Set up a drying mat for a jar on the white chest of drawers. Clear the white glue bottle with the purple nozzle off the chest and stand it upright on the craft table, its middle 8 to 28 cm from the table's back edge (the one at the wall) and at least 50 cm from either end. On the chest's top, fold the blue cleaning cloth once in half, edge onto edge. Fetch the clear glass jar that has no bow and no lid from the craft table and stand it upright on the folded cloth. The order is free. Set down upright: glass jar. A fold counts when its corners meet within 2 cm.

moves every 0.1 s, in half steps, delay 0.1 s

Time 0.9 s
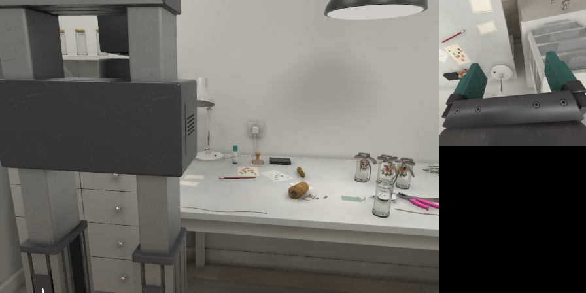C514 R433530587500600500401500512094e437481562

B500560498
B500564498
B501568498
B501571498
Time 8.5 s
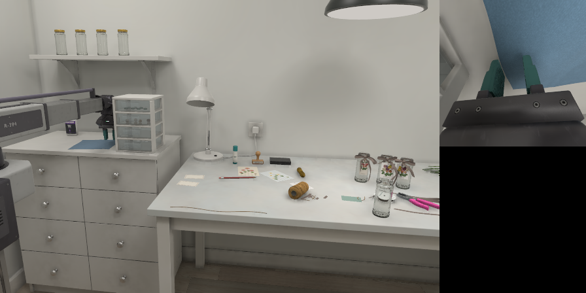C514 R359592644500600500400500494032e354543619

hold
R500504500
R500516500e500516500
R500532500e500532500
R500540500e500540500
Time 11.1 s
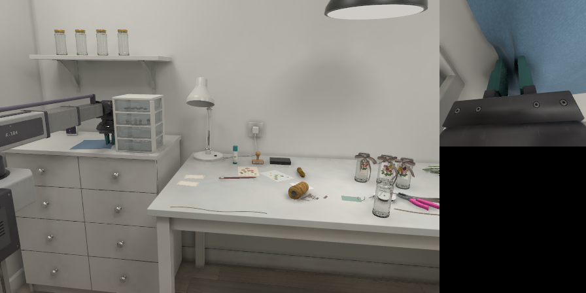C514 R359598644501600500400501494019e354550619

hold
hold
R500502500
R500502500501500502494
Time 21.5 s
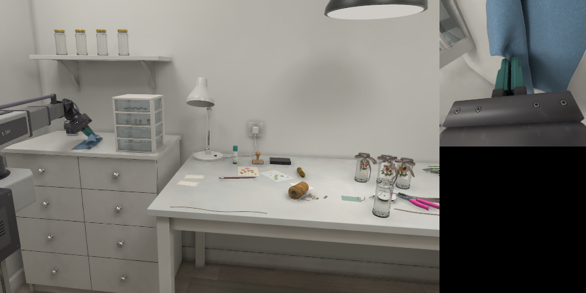C514 R337588643563578504422563495002e309550616

R502498499501500497500
R500500500
hold
hold
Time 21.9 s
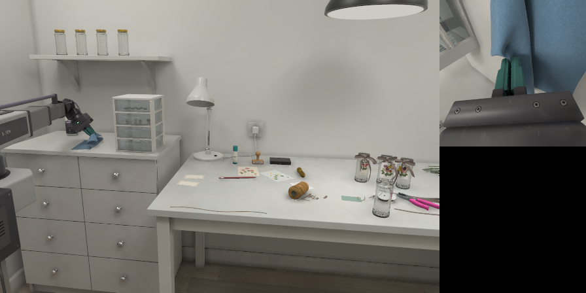C514 R338587643564577505423564495002e310550616

hold
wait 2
R502492499500500494500
R502484499501500487500
R504478500501500480500
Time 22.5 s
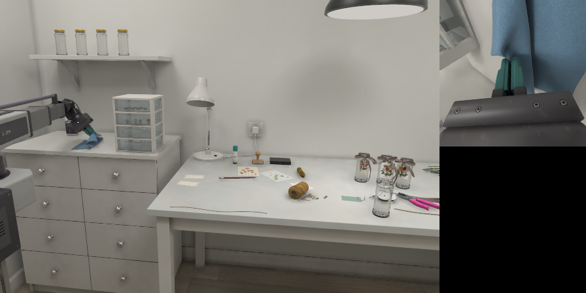C514 R338587643566575504425566495002e309550616

R504476500501500480500
R504474500501500480500
R503476501501500480500
R503482501
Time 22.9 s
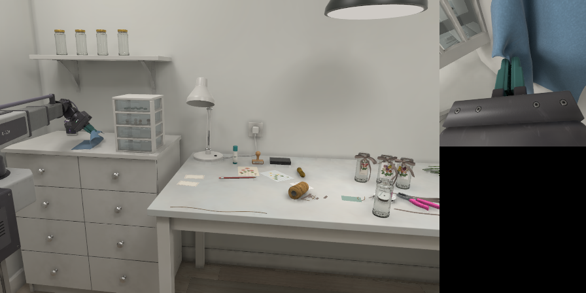C514 R339583643574568505433574496002e306550616

R502492499500500494500
hold
hold
hold
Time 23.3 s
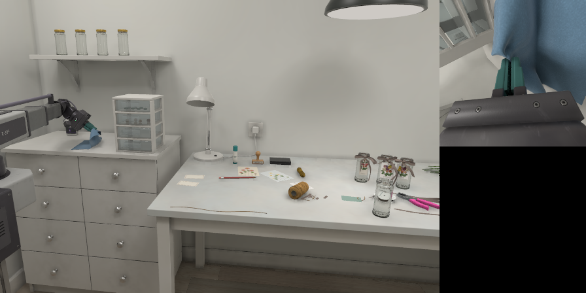C514 R339581643577563505437578496002e305550616

hold
hold
hold
hold
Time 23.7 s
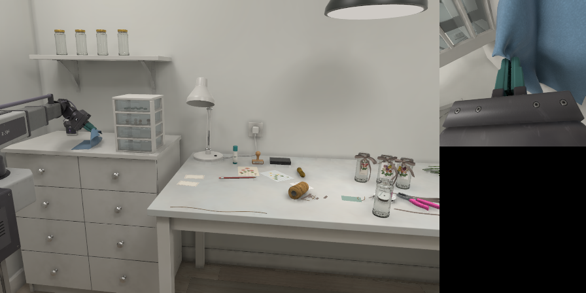C514 R339581643577563505437578496002e305550616

hold
hold
R512504502500500504500
R522510502499500507500
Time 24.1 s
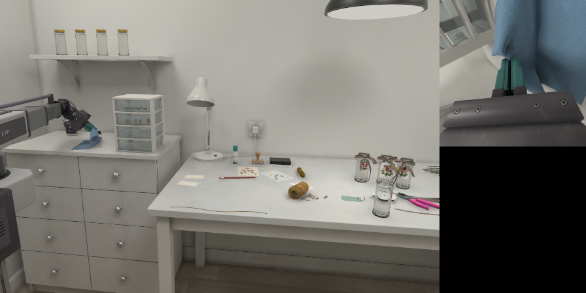C514 R339581643577563505437578496002e305550616

R529514503500500511500
R529516502499498513500
R527518502500500515500
R524520501500500517500
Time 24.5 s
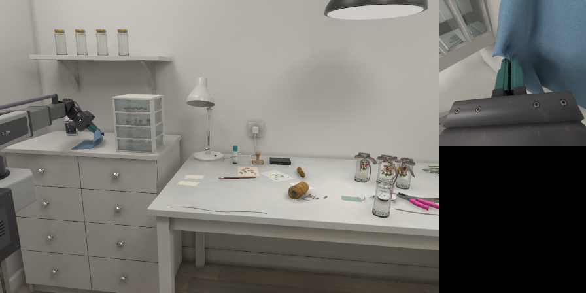C514 R345583643572569505431572495002e313550616

R520520503498500518500
R518518502498500518500
R512512502
hold
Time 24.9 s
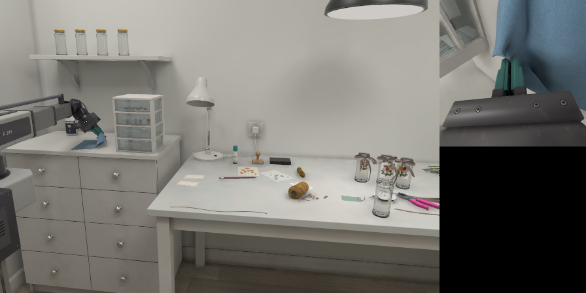C514 R348587644564577504424564495002e319550617

hold
hold
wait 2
R482508498499500509500
R462516496500500515500
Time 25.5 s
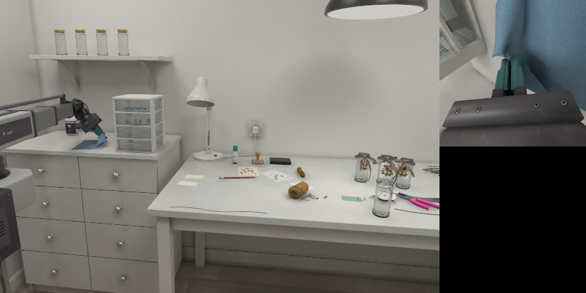C514 R348588644562578504422563495002e319550617

R448518495499500520500
R445516496498500518500
R443514497500500515500
R443512497499500513500
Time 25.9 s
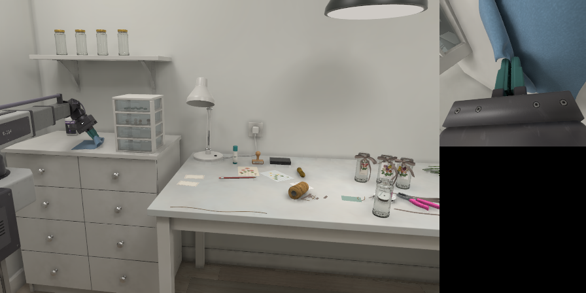C514 R339591643554584504416554494002e316550616

R447512495500500511500
R453510495499500509500
R469506497
R487502499500500504500
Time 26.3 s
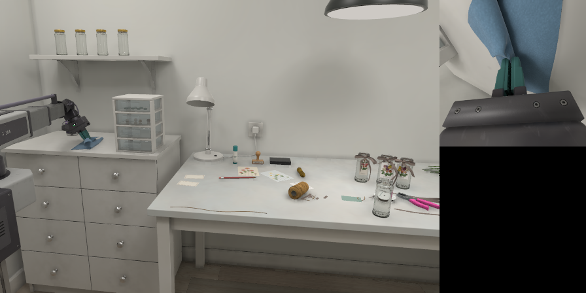C514 R329593642549587504413549494002e309550616

hold
hold
hold
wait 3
R494500500499500498500
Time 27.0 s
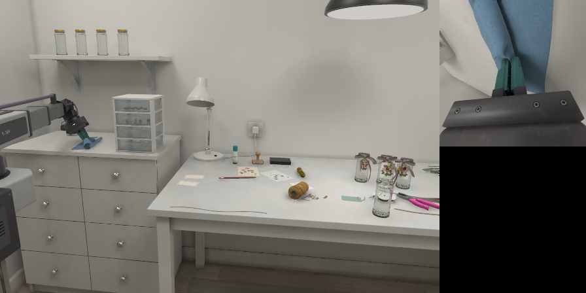C514 R328593642547588503412547494002e308550616

R489500500
R489500500
hold
R498500501
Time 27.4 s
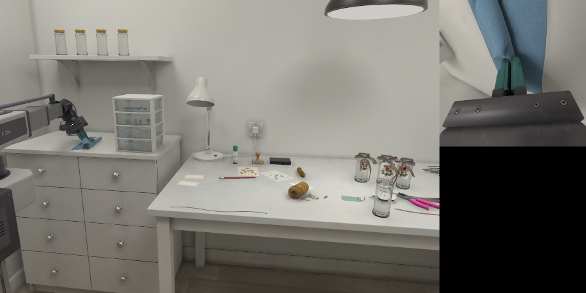C514 R327593642548588503413548494002e307550616

hold
hold
hold
R500500500500500500528
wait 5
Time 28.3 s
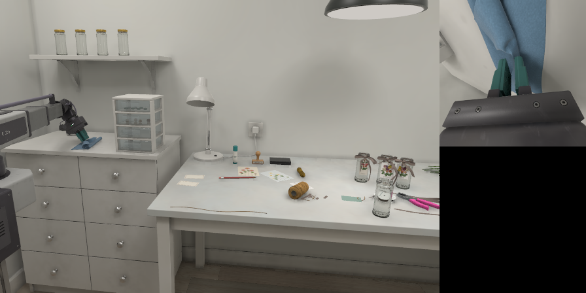C514 R327593642548588503413548494015e307550616

hold
hold
hold
R489498500
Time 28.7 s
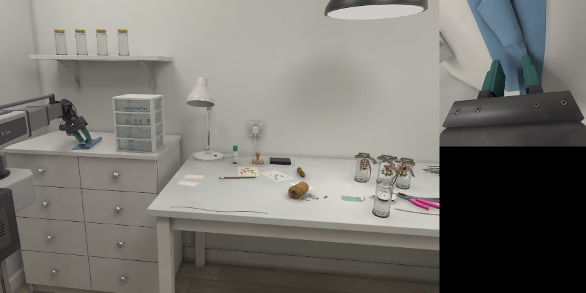C514 R327593642548588503413548494030e307550616

R471496498501500497500
R458492497501500491500
R455486496500500485500
R456482503505498481500
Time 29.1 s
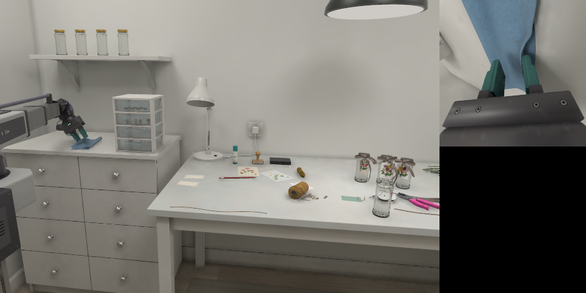C514 R322592642550587504414550494030e302550615

R457480511513494480500
R455484529527488487500
R456488547543482500500
R452490564555476515500
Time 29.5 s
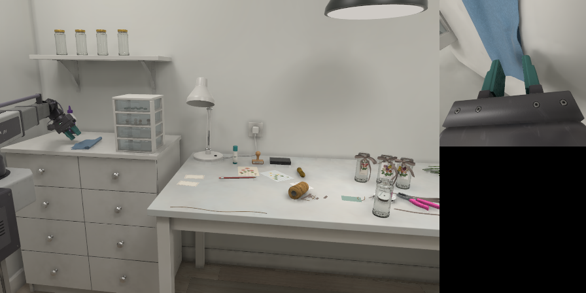C514 R314588644559579513420560496030e291550614

R446486575561470523540
R439488578553468537500
R432496579541468548500
R433504576526470559500
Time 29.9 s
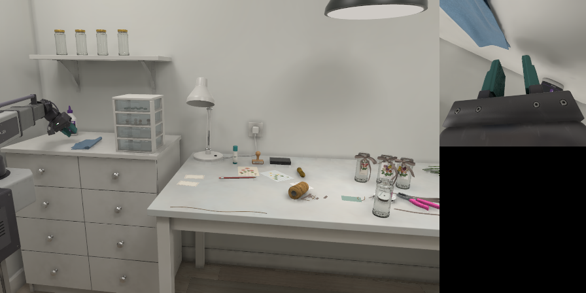C514 R304586657544575550413549502030e289550609

R437508570514470563500
R448506557506472558500
R459500542504478548500
R474496527502486532500
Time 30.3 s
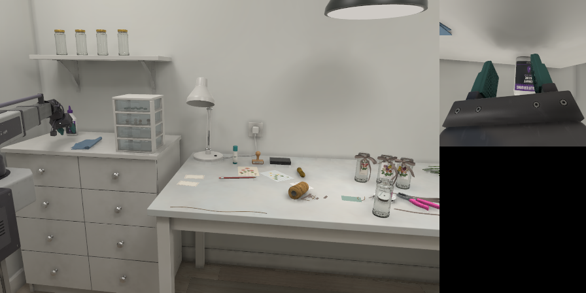C514 R292588670503578563402514488058e295550615

hold
hold
hold
hold
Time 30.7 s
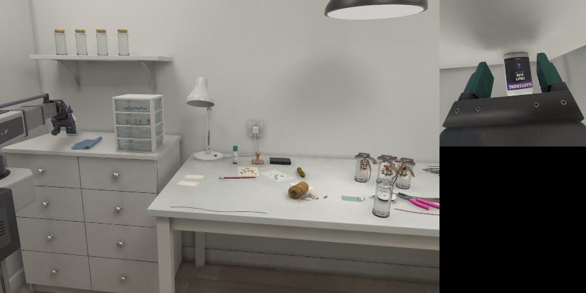C514 R288587674489577563402500482070e298550619

R500498500
R500490500e502490499
R500476500e502476499
R500458500e501462497
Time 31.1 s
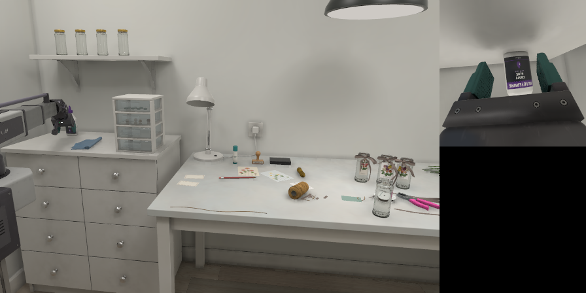C514 R288586674489577563402500482070e298549618

R500442500e502452495
R500436500e501448493
R500436500e502450495
R500440500e501450497
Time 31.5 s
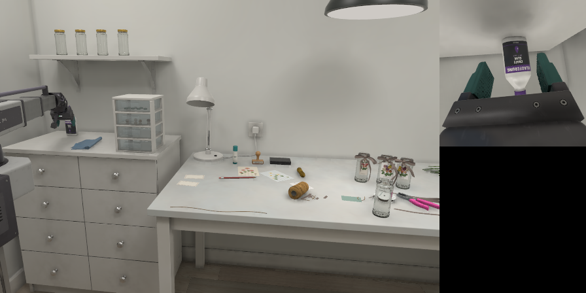C514 R288575674488575565402500482070e298538618

R500442500e502450499
R500446500e501450502
R500458500e500454504
R500476500e500472504
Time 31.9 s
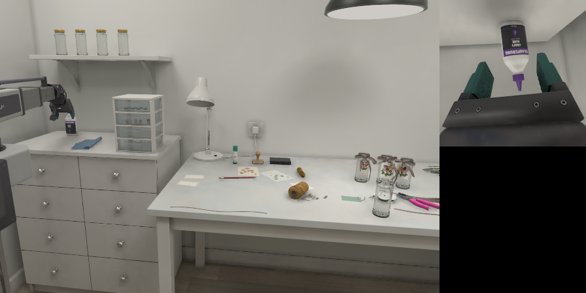C514 R288566674488576564402500482070e298531618

hold
hold
R495502526
R490500551
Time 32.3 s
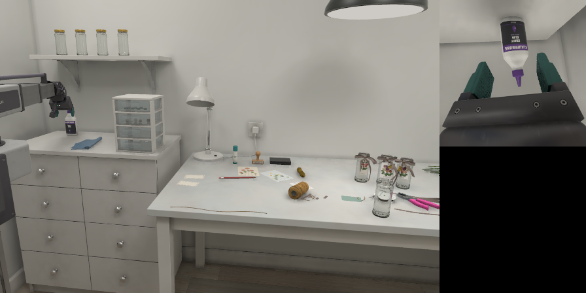C514 R288564674489577563402500482070e298527618

R486500572
R487500574
R487498574501500502500
R487498574
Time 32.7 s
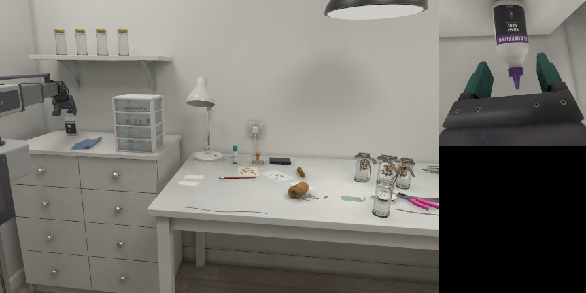C514 R286564687489577563402500482070e296527630

R488500567
R489500554
R495500530
hold
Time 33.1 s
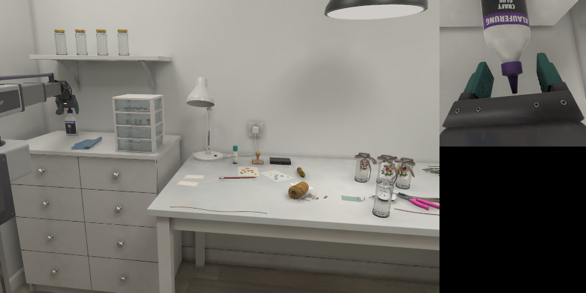C514 R284564699488577563402499482070e294527643

hold
R500498500502500499460
R500500500500500500460
R500500500500500500460
R500500500
